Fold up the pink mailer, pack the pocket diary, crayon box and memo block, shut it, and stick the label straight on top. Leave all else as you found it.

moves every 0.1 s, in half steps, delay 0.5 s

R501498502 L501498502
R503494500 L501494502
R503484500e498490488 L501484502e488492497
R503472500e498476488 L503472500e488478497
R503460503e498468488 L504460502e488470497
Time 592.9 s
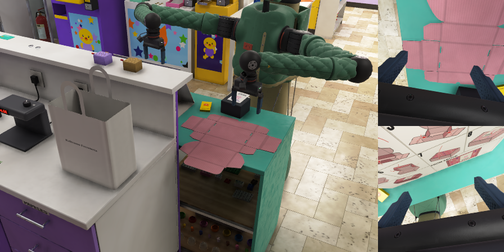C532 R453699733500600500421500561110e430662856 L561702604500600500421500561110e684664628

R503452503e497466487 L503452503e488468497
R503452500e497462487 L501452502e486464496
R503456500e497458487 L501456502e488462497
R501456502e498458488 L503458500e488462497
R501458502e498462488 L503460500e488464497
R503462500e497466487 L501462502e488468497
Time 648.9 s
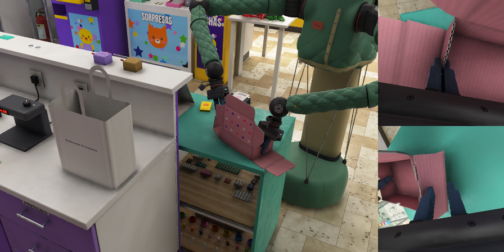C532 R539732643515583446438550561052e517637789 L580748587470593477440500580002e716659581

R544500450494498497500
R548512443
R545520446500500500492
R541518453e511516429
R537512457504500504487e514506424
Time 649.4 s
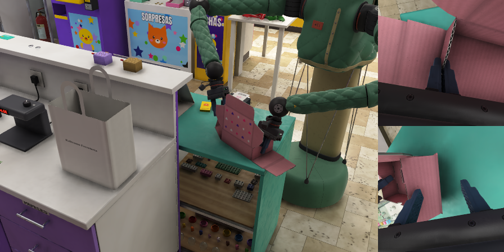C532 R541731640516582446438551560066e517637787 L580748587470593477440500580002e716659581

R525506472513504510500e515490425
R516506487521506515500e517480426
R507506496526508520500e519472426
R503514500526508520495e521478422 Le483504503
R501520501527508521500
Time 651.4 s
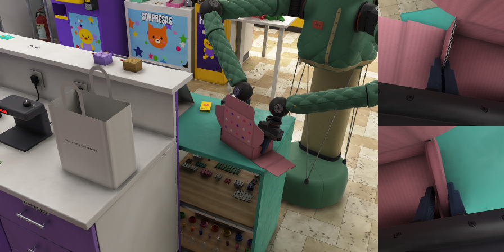C532 R551749627481597485440501580017e530629739 L580748587470593477439500579002e716658581

R501526501
R500534503
R500534503500500500504
hold
R500516503e504516490
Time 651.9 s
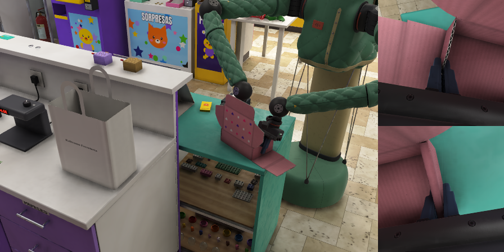C532 R551749627481597485439500579009e530629740 L580748587470593477439500579002e716658581

R500500503e503506494
R500498503e503506494
hold
hold
hold
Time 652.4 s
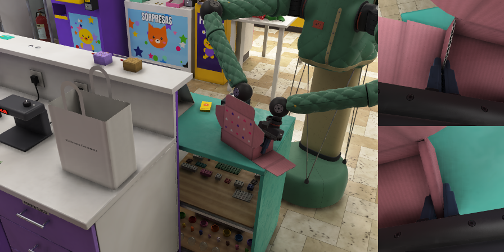C532 R551750627480597485439500580009e530631739 L580748587470593477439500579002e716658581

hold
hold
L500496503
hold
hold
hold
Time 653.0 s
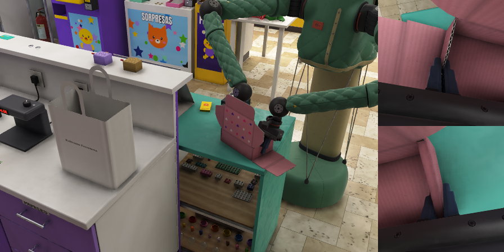C532 R551750627481597485439500580009e530630739 L580748586470593477439500579002e716658581

L500496503500500500518
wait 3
L503482503
L504446504
L510420499500500500480
L520418486503500500500e516466493
L534440469507500499500e527474493
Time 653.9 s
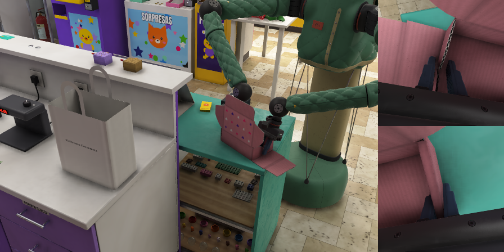C532 R551750627481597485439500579009e530630739 L580748587470593477439500580020e716658581

L546470448511502497500e540492494
R501498501499500499500 L556498435514504497500e544504496
R501496501494500497500 L559506429514504497500
R500496503490500493500 L558508428513502499500
R500496503489500492500 L553516435513502499500
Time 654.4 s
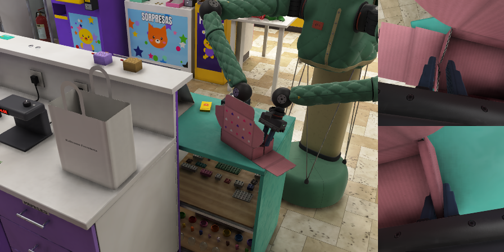C532 R551750627481597485439500579009e530630739 L584731583470593479439498579000e723650578

R499496504490500493500 L549530442510502499500
R499496504 L539546455507502499500e503526503
L530560467504502499500e493530504
L517570480e483538506
L510566490e477538506
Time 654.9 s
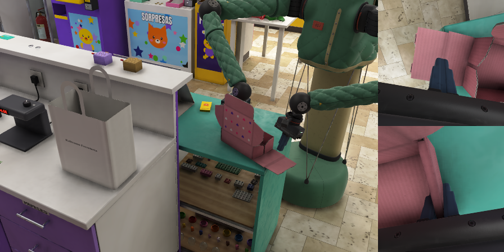C532 R551750627484597481439505579009e528631743 L597733566471595491441490580000e738651577

L504534499
hold
hold
hold
hold
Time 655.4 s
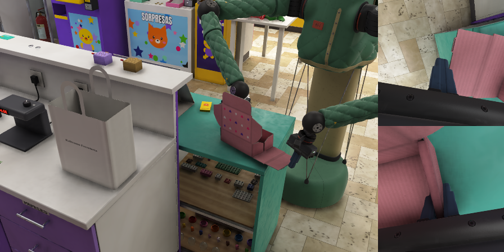C532 R551750627486597478440509579009e527632745 L606749556473596497442486581000e741658578

L500498503
R500498503 L496496504
R499498504
hold
hold
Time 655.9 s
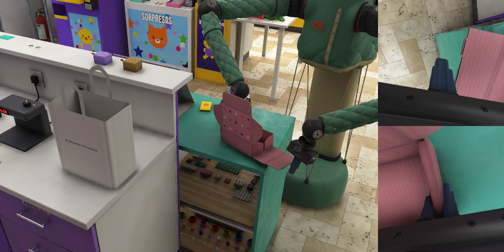C532 R551750627486597478440509579009e527632745 L606751556472596496442487581000e741658578

hold
L493496513
L487496521
L489496520
L493494513
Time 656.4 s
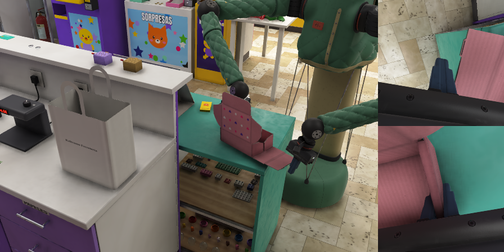C532 R550750628486597478440509579009e527632745 L605751556472596496442487581000e740658578

L494482509
L496470507501500501500
R503496500500500500500 L493462513504502504500
R503496500501500501500 L489460517510504507500
R503496500503500503500 L483458523514504511500
R503496500504498504500 L479456530518506515500e493508501
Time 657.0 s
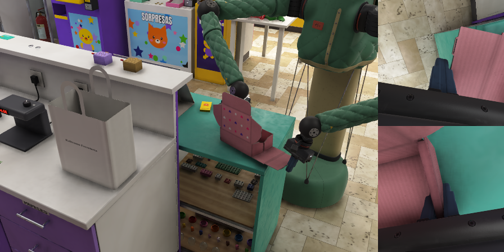C532 R550750628486597479440508579009e527632745 L603750559473596496442487581000e739658578

R503496500504498504500 L475458537524508518500e494514503
R503496500504500504500 L472460540526508520500
R501498501504500504500 L468466544524508518500
R501496501503500503500 L466466545523506517540
L478478534516504513540
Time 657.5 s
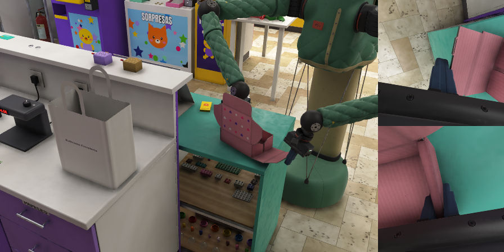C532 R550750628483597482439505579009e528631743 L600740563465593507447474580000e742657578

L493492516506502506540
L499500507501502501540
L500498503500500500540
L500498503500500500525
L500496503
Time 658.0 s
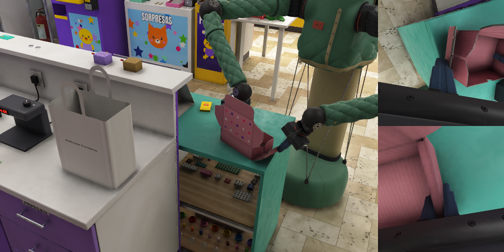C532 R550750628480597486439500580009e530630740 L593732572453584527456452576000e742662579

hold
L497496508
L480496531503502503500
L462500552504502504500e455516503
R500498500 L455510562e443514503
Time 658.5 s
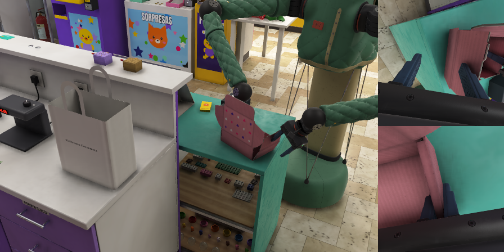C532 R551750627481597485439500579009e530630740 L593732573452583528458450575066e742662579

L456518558500500500492
L463518551
L468512547496500496487
R501496501500500500500 L478506534487496490500
L487506518479494485500
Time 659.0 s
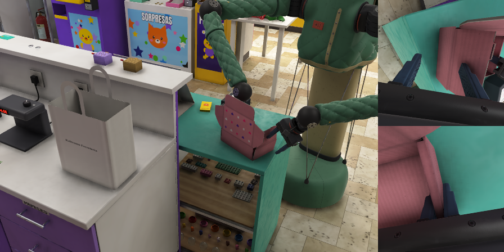C532 R551750627481597485439500579009e530630740 L586733581451581531459447575066e737663579

L496508510474492480500e443470500
L499512504473492479496e442468502
L500520503473492479500e439476504
L501528501473492479496e436486507
L501534501472490477500
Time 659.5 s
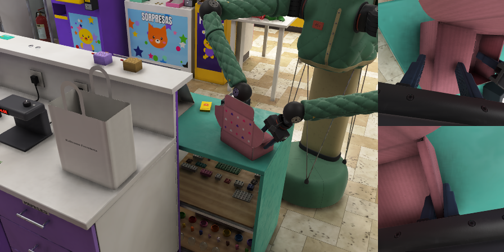C532 R550750627481597485439500579009e530630740 L579737591457588520453459578053e728662580

L501536499472490480495
L503534497477494483500
R503498503 L504530499486496489494
L507518496
L507506496497500497494
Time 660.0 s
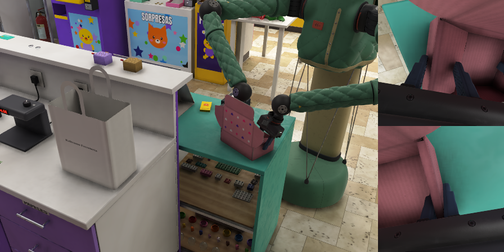C532 R550750627481597485439500579009e530630740 L579743591472596498442485580045e715654580

L507496493
L506494494500500500490
L507492493499500501490
L506492494497500500490
L506492494497500497490
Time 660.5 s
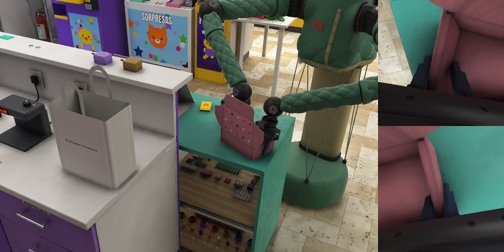C532 R551750627481597485439500579009e530630740 L580749590481597486439500579030e709654581

L503494500499500499492
L501506501
L500516503e476512507
L500524503e479516507
L500532503500500500497
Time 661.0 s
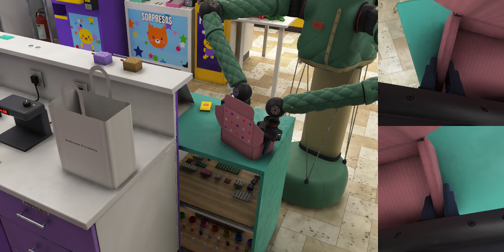C532 R551750627481597485439500579009e530630740 L581748588480597486439499579013e711654581

L500532503500500500504
R500498500 L501530501
L501518501
L503504503
L503500503
